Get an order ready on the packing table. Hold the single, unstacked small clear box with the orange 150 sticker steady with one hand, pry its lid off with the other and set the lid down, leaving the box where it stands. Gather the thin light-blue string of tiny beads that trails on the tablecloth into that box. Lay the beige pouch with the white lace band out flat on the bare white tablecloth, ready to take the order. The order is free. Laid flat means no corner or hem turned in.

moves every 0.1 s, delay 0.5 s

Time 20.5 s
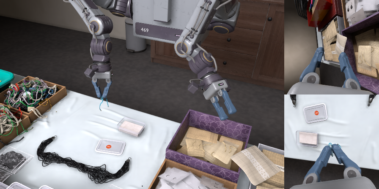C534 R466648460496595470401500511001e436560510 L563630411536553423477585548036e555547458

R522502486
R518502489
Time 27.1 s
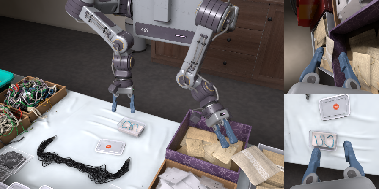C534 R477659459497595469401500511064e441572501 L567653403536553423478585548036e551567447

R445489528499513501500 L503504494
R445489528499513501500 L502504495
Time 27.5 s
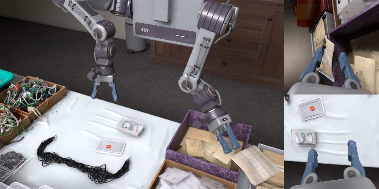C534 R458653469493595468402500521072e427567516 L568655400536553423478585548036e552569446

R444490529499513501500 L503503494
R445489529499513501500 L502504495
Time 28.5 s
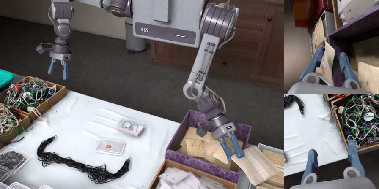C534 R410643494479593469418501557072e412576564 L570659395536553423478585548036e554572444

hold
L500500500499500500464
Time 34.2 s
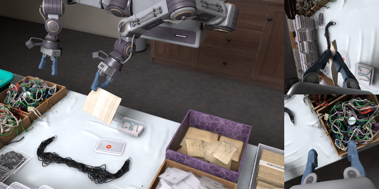C534 R402641498477593470421500562072e413579568 L455639458442567454553574541002e528566465

L499538527e503554505
L500536525e505550509
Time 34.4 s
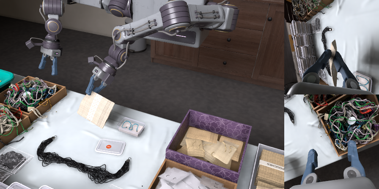C534 R402641498477593470421500562072e413579568 L448648462440567456554574540002e524580465

L500533523e506543510
L500528520e506536511
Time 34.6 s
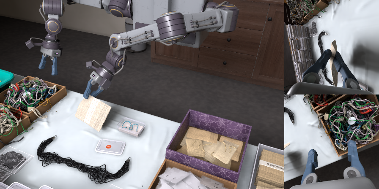C534 R402641498477593470421500562072e413579568 L446653466440567457554574539002e522584466

L500523516e506529510
L501517512e505520507
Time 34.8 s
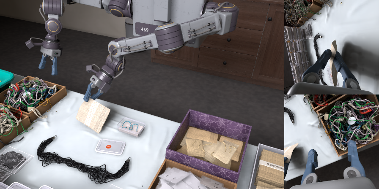C534 R402641498477593470421500562072e413579568 L445660470440567457555574539002e522594467

L501511507e504513505
L500506504
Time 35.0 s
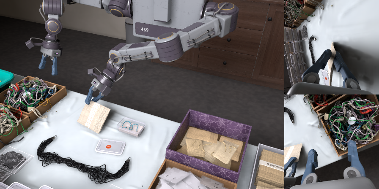C534 R402642498477593470421500562072e413579568 L445668476440567457555574539002e523607470

hold
hold
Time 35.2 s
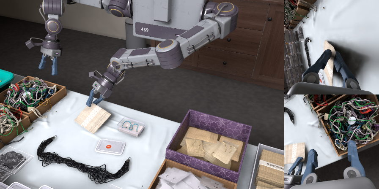C534 R402641498477593470421500562072e413579568 L445672479440567457555574539002e523610471

hold
hold
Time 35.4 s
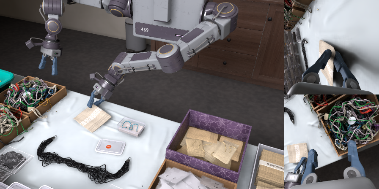C534 R402641498477593470421500562072e413579568 L445676482440567457555574539002e525615473

L500500500500500500512
hold
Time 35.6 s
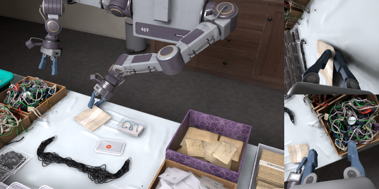C534 R402641498477593470421500562072e413579568 L445677483440567457555574539002e525616474

L500499500e502503499
hold
hold
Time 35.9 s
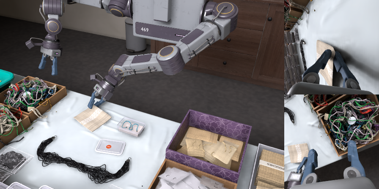C534 R402642498477593470421500562072e413579568 L445677483440567457555574539002e525616473

hold
hold
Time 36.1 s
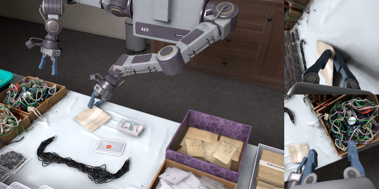C534 R402641498477593470421500562072e413579568 L445677483440567457555574539004e525616473

hold
L502500501e503504499
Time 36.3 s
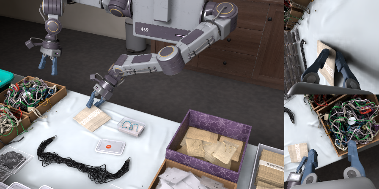C534 R402641498477593470421500562072e413579568 L444676482440567457554574539013e525617473

L503499502e504506498
L505498503e506507497
L508497505e508508496
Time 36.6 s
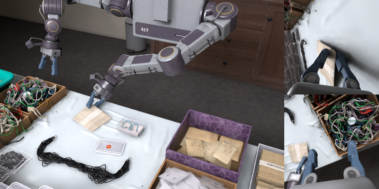C534 R402641498477593470421500562072e413579568 L444676482440567457554574539013e525617473

L511496508
L515494510
L517493511
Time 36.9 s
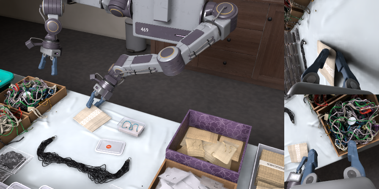C534 R402641498477593470421500562072e413579568 L444676483440567457554574539013e526617473

L512494508e513515496
Le516521500
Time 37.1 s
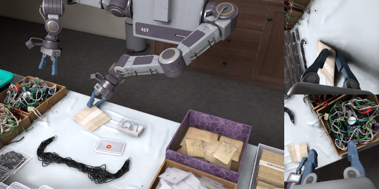C534 R402641498477593470421500562072e413579568 L446676483440567457555574539014e527619472

Le518524503
Le516521505
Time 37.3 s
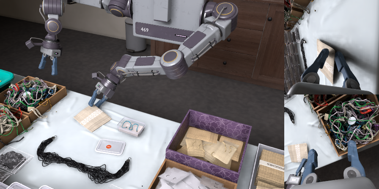C534 R402641498477593470421500562072e413579568 L448675485440567457555574539014e529620471

Le514519507
Le513518509
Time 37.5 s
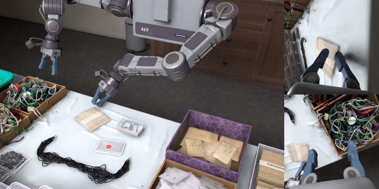C534 R402642498477593470421500562072e413579568 L450674486440567457555574539014e530621470

L500500500500500501540e511517511
L506491500500500500540e511512505
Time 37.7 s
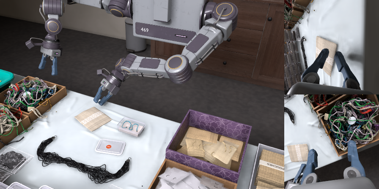C534 R402642498477593470421500562072e413579568 L452673488440567457555574539014e533625470

L512480501500500500540e511506496
L518469498501502498540
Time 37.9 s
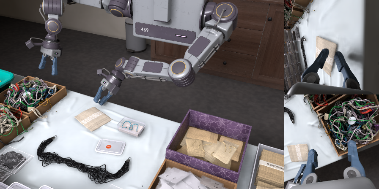C534 R402641498477593470421500562072e413579568 L452673488440568457555574539014e537630472

L521463493502503496540
L523460488504504493535
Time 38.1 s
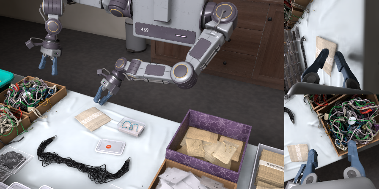C534 R402641498477593470421500562072e413579568 L451673488440568457555574540014e538632473

L525461484505505491500
L522468484505505492500
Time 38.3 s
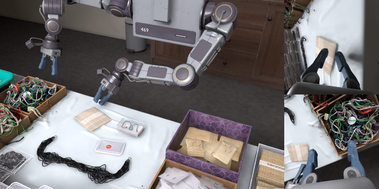C534 R402641498477593470421500562072e413579568 L453671488440568457555573540024e541635474

L517477486504504494500
L510487491502502496500
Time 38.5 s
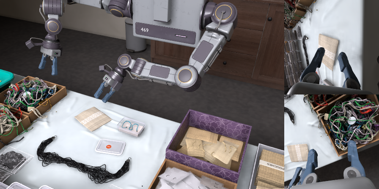C534 R402641498477593470421500562072e413579568 L456665487441569459557572540042e545637473

hold
hold
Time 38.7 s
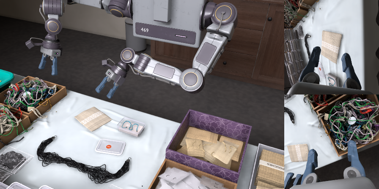C534 R402641498477593470421500562072e413579568 L459660486442572462560570540055e547639473

hold
hold
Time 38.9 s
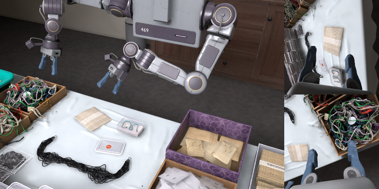C534 R402641498477593470421500562072e413579568 L465652482445577467566564540072e551645481

hold
hold
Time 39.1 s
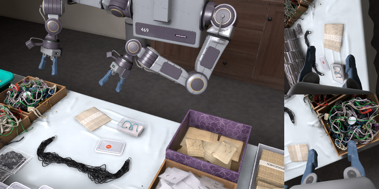C534 R402641498477593470421500562072e413579568 L466650481446578469567562540072e551645483

hold
hold
